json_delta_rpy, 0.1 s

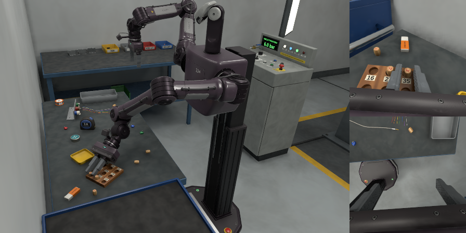R 283 -432 276, 0 0 -100, 0 -100 0, 110. L 657 130 29, 73 51 -46, 57 -82 0, 23. Base. Camera 757 1051 775, -39 -78 -48, -90 43 5

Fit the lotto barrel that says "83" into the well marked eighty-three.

{"left": {"position": {"x": 0.3, "y": 0.1, "z": 11.1}, "grip": 0.31}}
